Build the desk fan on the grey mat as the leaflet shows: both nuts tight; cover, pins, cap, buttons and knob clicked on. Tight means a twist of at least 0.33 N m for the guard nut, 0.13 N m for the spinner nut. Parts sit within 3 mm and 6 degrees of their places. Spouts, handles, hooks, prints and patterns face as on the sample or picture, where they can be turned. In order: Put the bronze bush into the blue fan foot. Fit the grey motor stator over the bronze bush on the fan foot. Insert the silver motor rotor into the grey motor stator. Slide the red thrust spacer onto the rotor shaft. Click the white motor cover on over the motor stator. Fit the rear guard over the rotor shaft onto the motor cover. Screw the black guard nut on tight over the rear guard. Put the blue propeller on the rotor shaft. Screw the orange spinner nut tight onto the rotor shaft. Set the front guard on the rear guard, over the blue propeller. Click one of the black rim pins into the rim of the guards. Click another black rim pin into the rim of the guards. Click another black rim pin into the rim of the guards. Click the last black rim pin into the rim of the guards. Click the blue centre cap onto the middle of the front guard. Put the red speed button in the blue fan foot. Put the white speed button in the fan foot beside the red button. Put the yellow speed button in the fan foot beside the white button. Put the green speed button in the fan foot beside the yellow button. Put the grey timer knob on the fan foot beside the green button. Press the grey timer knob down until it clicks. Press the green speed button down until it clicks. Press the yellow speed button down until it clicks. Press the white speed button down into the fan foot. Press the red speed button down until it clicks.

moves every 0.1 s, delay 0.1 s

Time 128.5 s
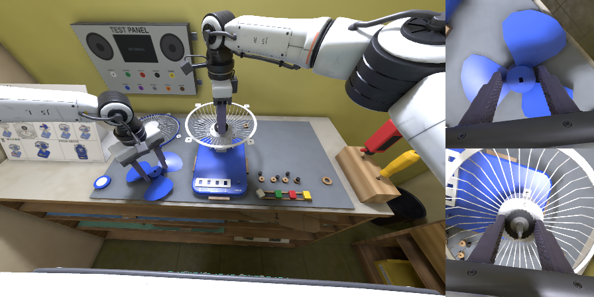C550 R496589348500600500510500599048e552520298 L438617320500600500435500424059e382522279

R501503500500552500500
R501503499500552500500
R501502499500553501500e500493499
R501502499500553500500
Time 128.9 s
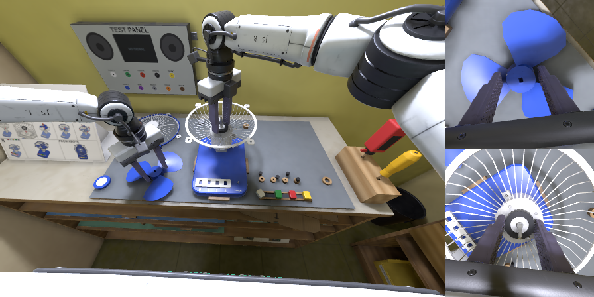C550 R496588348500600500578500562048e551518298 L438617320500600500435500424059e382522279

R500503499500552500500
R500502499500552500500
R500502499500552500500
R500502499500552500500
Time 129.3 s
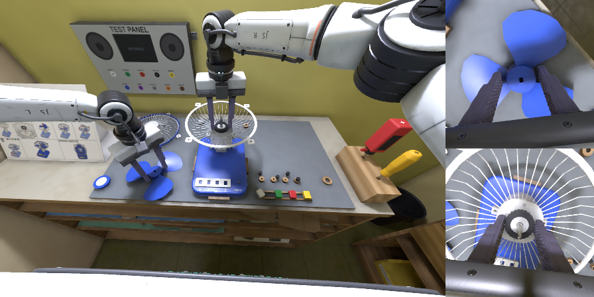C550 R496588348500600500599500489048e551516297 L438617320500600500435500424059e382522279

R500502499500552500500
R500502499500552500500
R500502499500552500500
R499502499500552500500
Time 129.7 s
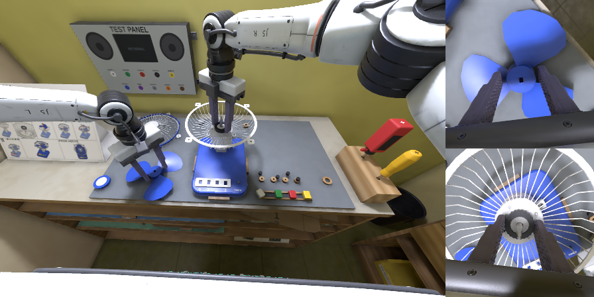C550 R496588348500600500562500421048e550514296 L438617320500600500435500424059e381522279

R499502500500553500500e495493497
R499502500500553500500
R499501500500552500500
R499501500500550500500
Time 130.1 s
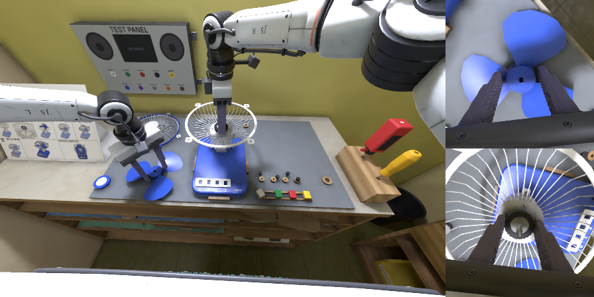C550 R496589348500600500487500401048e548511295 L438617320500600500435500424059e381522279

R500501500500543500500
R500501500500533500500
R500501500500519500500e496494497
hold
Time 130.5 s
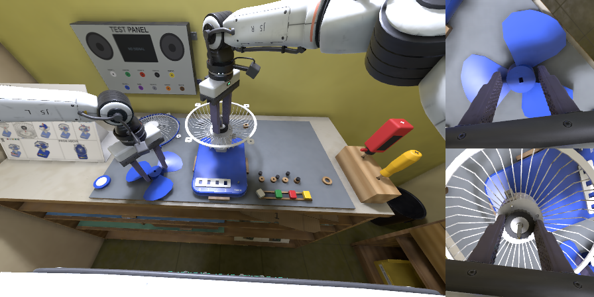C550 R496589348500600500441500419048e547509294 L438617320500600500435500424059e381522279

hold
hold
R500501500500500500511
hold
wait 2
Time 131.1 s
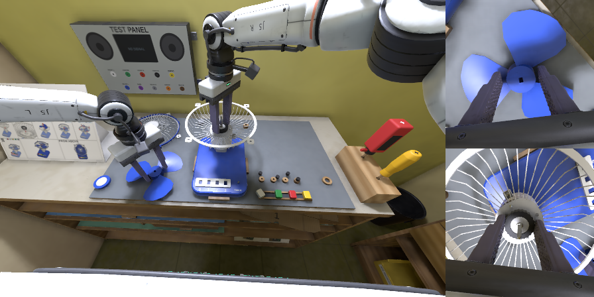C550 R496589348500600500440500420059e547509294 L438617320500600500435500424059e382522279

R500499500
R500497500
R500497500500491500500
R500498500500477500500
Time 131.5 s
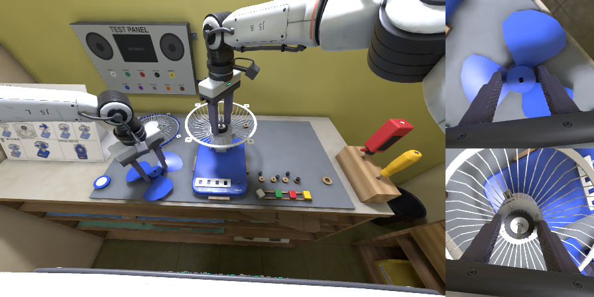C550 R496588348500600500442500419059e547509294 L438617320500600500435500424059e382522279

R500500500500464500500
R500500501500454500500
R500500500500450500500
R500500500500449500500
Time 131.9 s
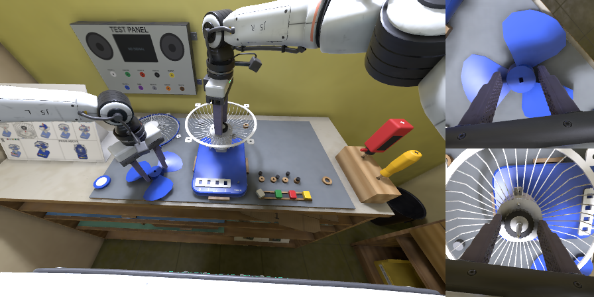C550 R496588348500600500497500400059e548511295 L438617320500600500435500424059e381522279

R500501500500448500500
R500501500500448500500
R500500500501449500500
R500500500501449500500
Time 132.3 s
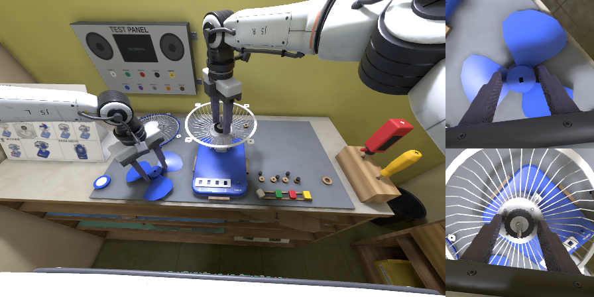C550 R496588348500600500569500428059e550514296 L438617320500600500435500424059e382522279

R500500500500448500500
R500500500500448500500
R500500500500449500500
R500500500500449500500
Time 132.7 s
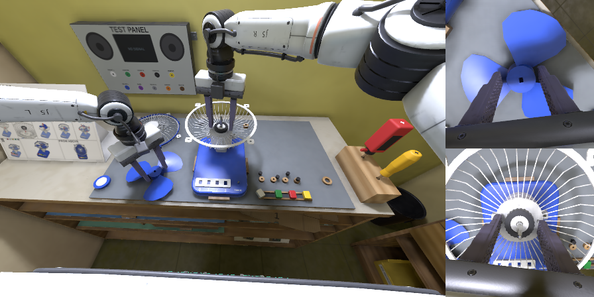C550 R496588348500600500600500498059e551516297 L438617320500600500435500424059e382522279

R500500500500448500500
R500501500500448500500
R500500500500449500500
R500500500500449500500e501501500
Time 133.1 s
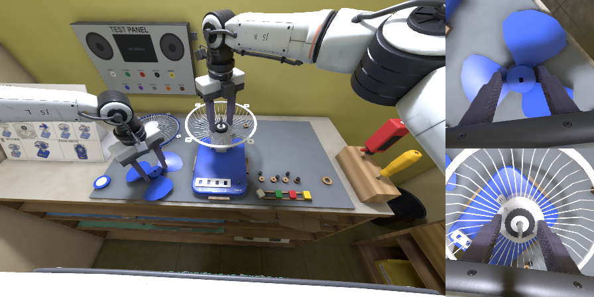C550 R496588348500600500571500570059e552519298 L438617320500600500435500424059e381522279

R500500500500448500500
R500500500500448500500
R500500500500449500500
R500500500500449500500
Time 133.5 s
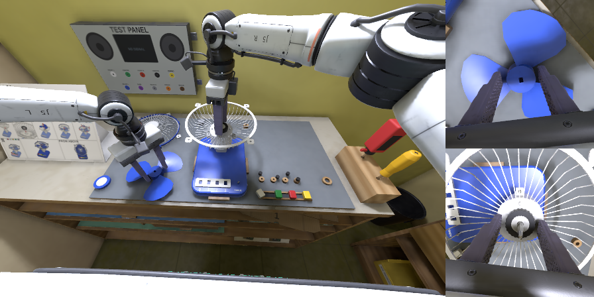C550 R496588348500600500501500600059e552520298 L438617320500600500435500424059e382522279

R500500500500448500500
R500500500500448500500
R501500500500449500500
R500500500500449500500
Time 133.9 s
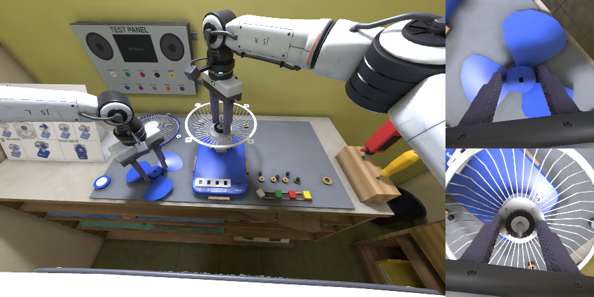C550 R496588348500600500429500571059e553522299 L438617320500600500435500424059e382522279

R500501500500448500500
R500500500500448500500
R500500500500448500500
R500500500500449500500
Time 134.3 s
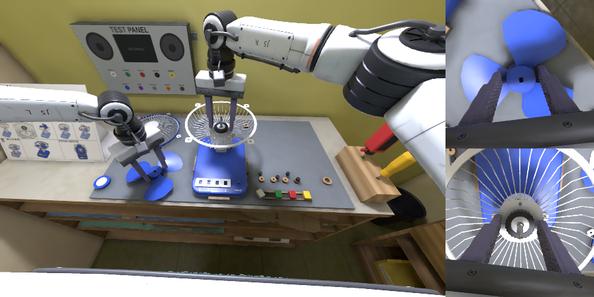C550 R496588348500600500400500499059e553524299 L438617320500600500435500424059e382522279

R500500500500453499500
R500500500500461499500
R499500500500474500500
hold
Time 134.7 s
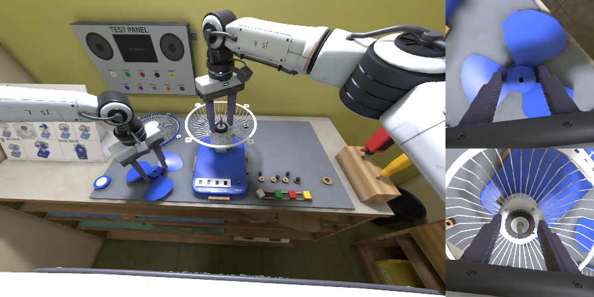C550 R496588348500600499421500439059e552525299 L438617320500600500435500424059e382522279

R500500500500498500500
hold
hold
R500500500501500500492
hold
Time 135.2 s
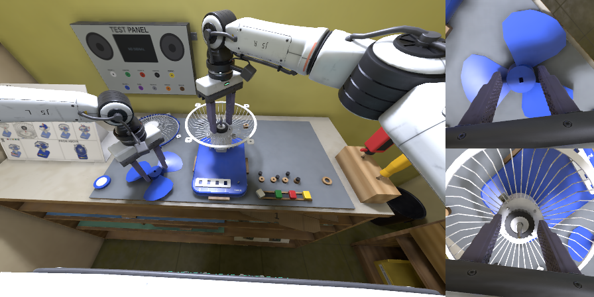C550 R496588348500600500424500435059e553525299 L438617320500600500435500424059e382522279

hold
hold
hold
R500500500499500500492
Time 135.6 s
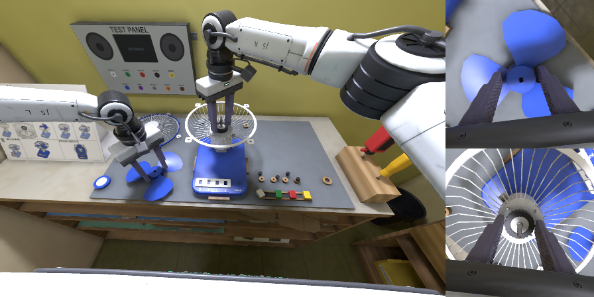C550 R496588348500600500424500435051e553524299 L438617320500600500435500424059e382522279

hold
hold
R500501500500500500492
R500503500
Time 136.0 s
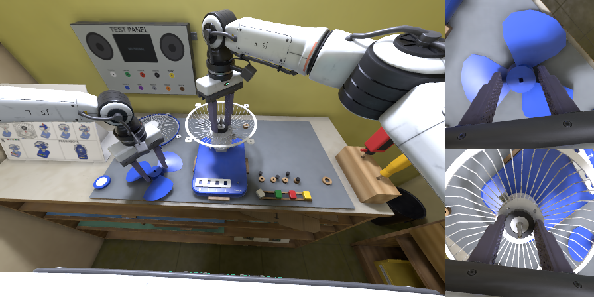C550 R496588348500600500424500435047e552525299 L438617320500600500435500424059e382522279

R500504500500509500500
R500504500500523500500e501497499
R500504500500536500500
R500504500500546500500
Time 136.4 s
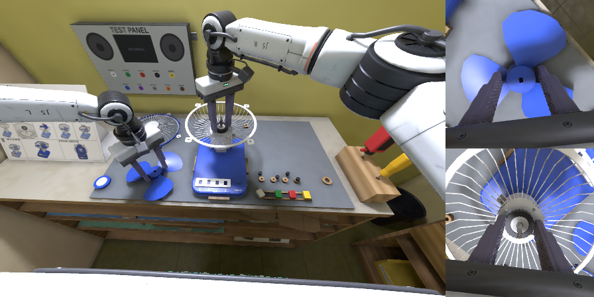C550 R496588348500600500411500454047e552523299 L438617320500600500435500424059e382522279

R500504500500551501500
R500504500500552501500
R500504500500552500500
R500504500499553501500
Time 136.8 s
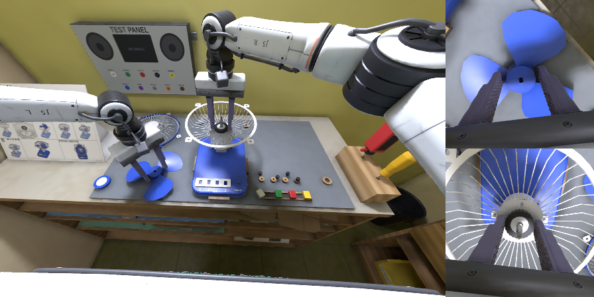C550 R496588348500600500404500528047e552522299 L438617320500600500435500424059e382522279

R501503500500553501500
R500503500500552500500
R500503500500552501500
R500503500500552501500e501494499
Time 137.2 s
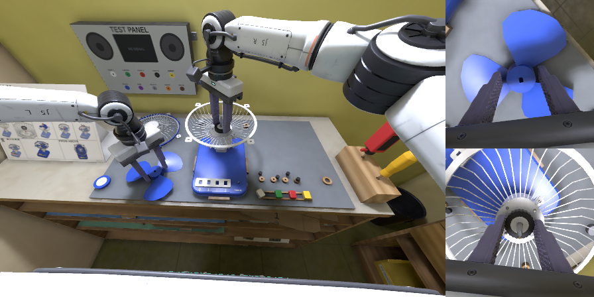C550 R496588348500600500453500588047e552522299 L438617320500600500435500424059e382522279

R501503499500552500500
R501503499500553500500
R501503499500553500500
R501503499500552500500
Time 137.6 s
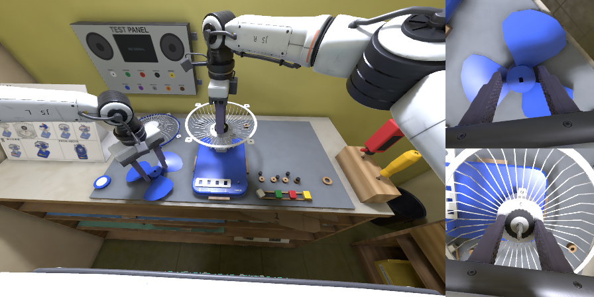C550 R496589348500600500530501595047e552519298 L438617320500600500435500424059e382522279

R500503499500552500500
R500503499500552500500
R500503499500552499500
R500502498500552499500
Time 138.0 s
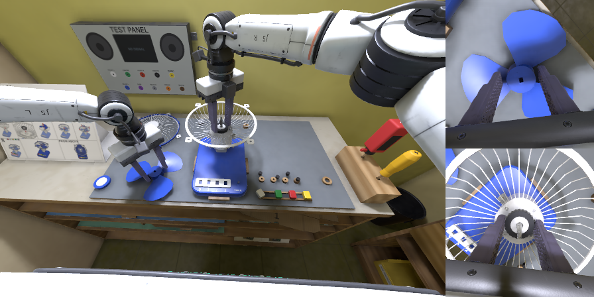C550 R496589348499600500589500546047e551518298 L438617320500600500435500424059e382522279

R500502498500552500500
R500502498500552500500
R500502498499553500500e496493498
R500502498499553500500
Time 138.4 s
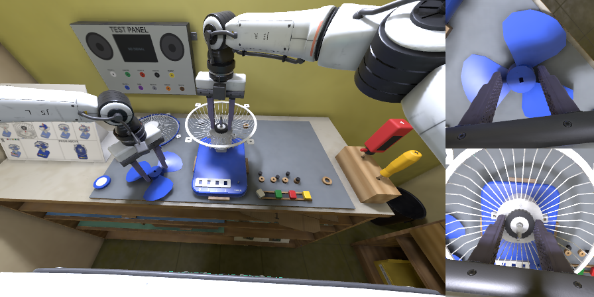C550 R496589348500600501595501469047e551515297 L438617320500600500435500424059e382522279

R499502498499552500500
R499502499499552500500
R499502499499552500500
R499502499499552500500
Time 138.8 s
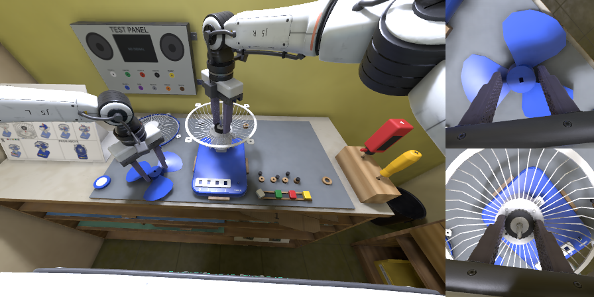C550 R496589348500600500545500410047e549513296 L438617320500600500435500424059e381522279

R499501499500552500500
R499501499500552500500
R499501499499547501500
R499501499500538501500
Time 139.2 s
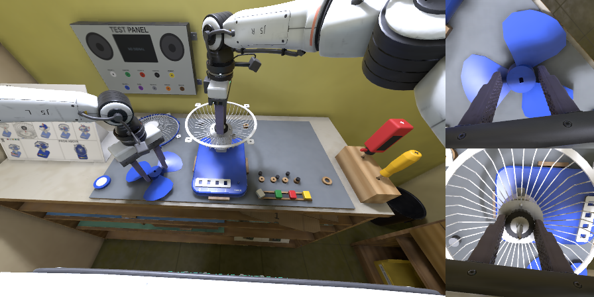C550 R496589348500600500469500405047e548511295 L438617320500600500435500424059e381522279

R499501499500527500500e495494497
R500501499499515500500
hold
hold
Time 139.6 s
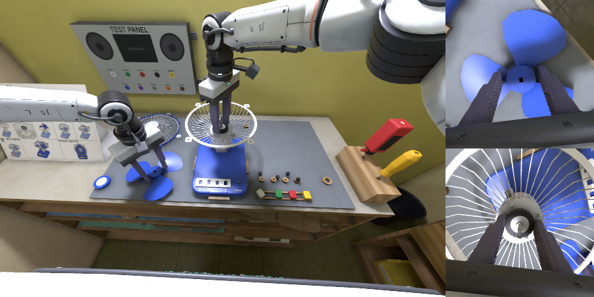C550 R496589348500600501443501417047e547509294 L438617320500600500435500424059e382522279

R500501499499504500510 L500500500500500500460
L500500500500500500460
L500500500500500500460
L500500500500500500460
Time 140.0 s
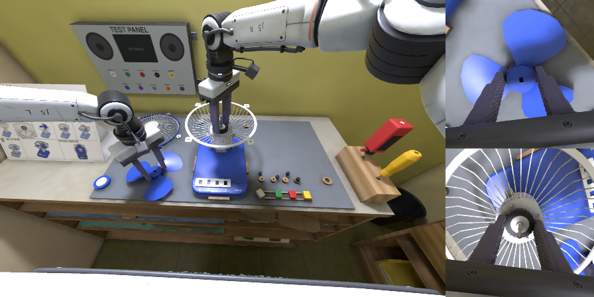C550 R496589348500600500443500418055e547509294 L438617320500600500435500424046e382522279

L500500500500500500490
R501500500 L500500500500500500490
R501497500 L500500500500500500490
R500491500
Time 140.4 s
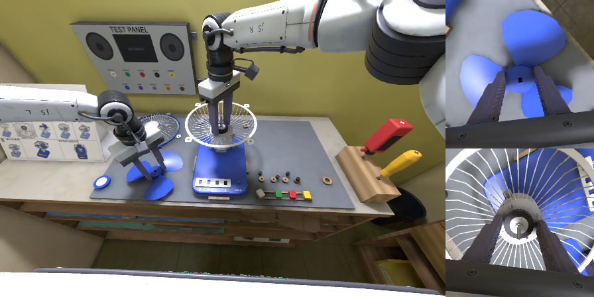C550 R496589348500600500441500419057e547509294 L438617320500600500435500424046e382522279

R504482498500499500500
R511474494500496500500
R517475490500492500500 L500497500
R521484488500486500500 L500490500
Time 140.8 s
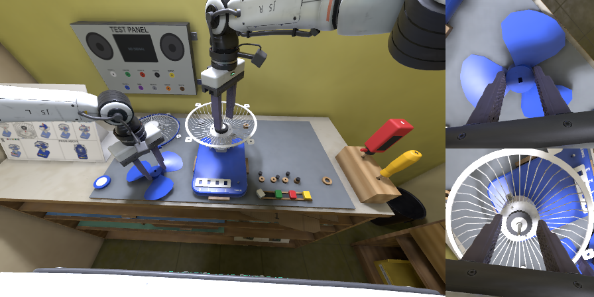C550 R500579346500600500446500416057e552503292 L438617320500600500435500424046e382522279

R522492488500483500500 L500478500
R521495489500483500500 L500465501e498484492
R520496488499483500500 L501456503
R521497488499482500500 L502451506499499500500
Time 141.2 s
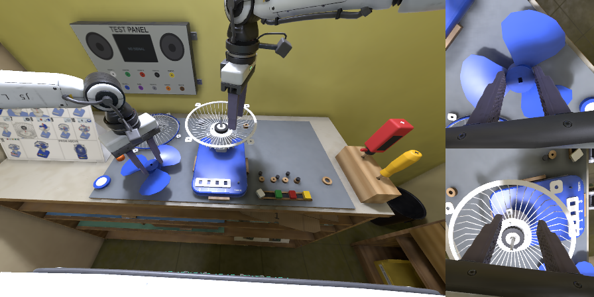C550 R509576340500600500470500405057e564498289 L438603320500600500435500424046e381516276

R521498489500482499500 L503450509
R520498489500483499500 L505450512500499500500
R520498489500483500500 L509452515500498500500e515478504
R521499488499483500500 L515454518
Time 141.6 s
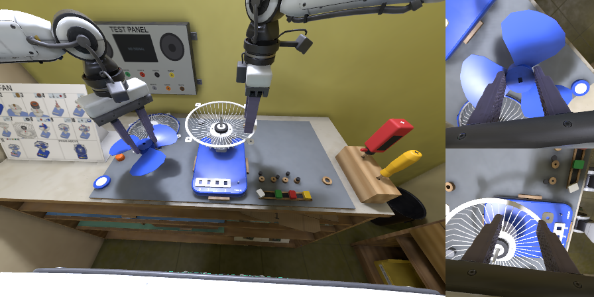C550 R519575335500600501497501400057e575496286 L441580326501600500437500422046e385508276

R521500489499483500500 L523459520500499501500
R520500489500483500500 L530465521501498501500
R521501489500483500500 L537473520501498500500
R521501488500483499500 L542479519
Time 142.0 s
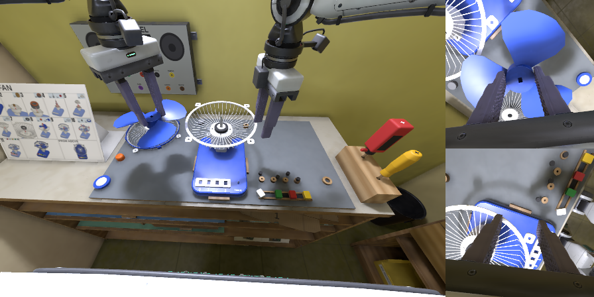C550 R528575330500600500523501403057e586497283 L453564334500600500439499421046e399501284

R520501489500483499500 L546485518500499500500e545490519
R520501489499483500500 L548490517500498500500e547492516
R521502489499482500500 L549495515
R520503488500482500500e519503489 L550498514501498499500
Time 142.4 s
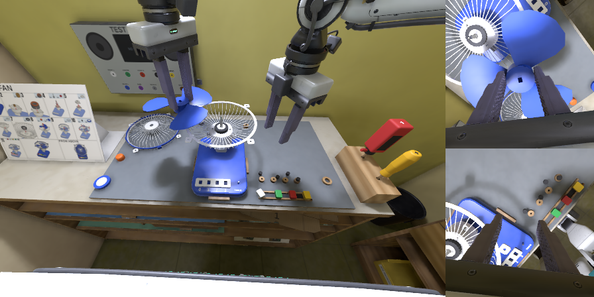C550 R537576325500600500549500413057e595498279 L474560342499600499441499420046e420498292

R520503488500483500500 L548503513
R520503489500483500500 L544509511501499500500
R520504490500484500500 L536514509
R519505490500485499500 L524518506
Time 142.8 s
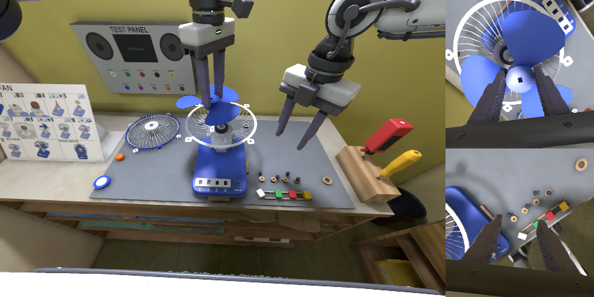C550 R546578321499600501570501428057e604501273 L494563347499600499442499418046e439502296

R518507489499487499500 L512517503
R517510490499490500500 L503513502
R513511492500494500500 L500508500
R508509496 L500503500
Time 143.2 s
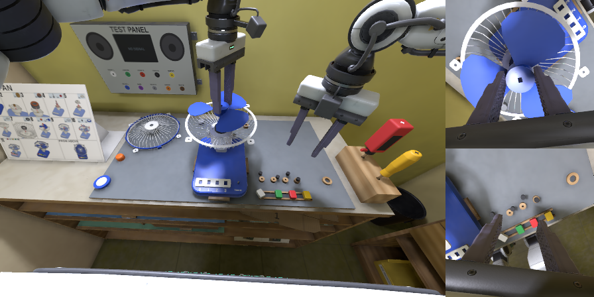C550 R553582316500600500580501440057e611505269 L497569348500600500442500418046e441505298

R503506498
hold
R500501500
hold
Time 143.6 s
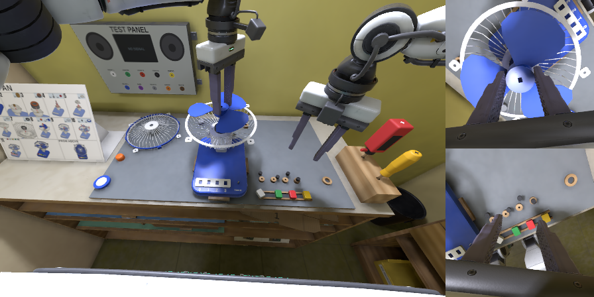C550 R554583316500600500580500440057e612505268 L497569348500600500442500418046e441505298

hold
hold
hold
L500499499
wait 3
L499504500
L499509500499499500500
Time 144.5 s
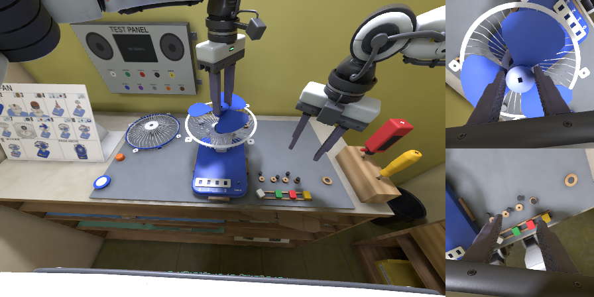C550 R554583316500600500580500440057e612505269 L497569347500600500442500418046e441505298

L499513500
L500514500
L500513500
L500513500
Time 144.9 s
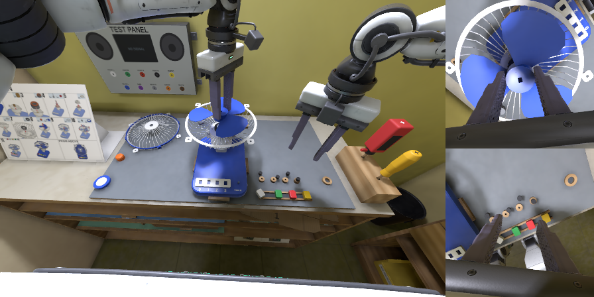C550 R554583316500600500580500440057e612505269 L497575347500600499443499418046e440508299

L500514500
L500513500
L500509500
L500506500
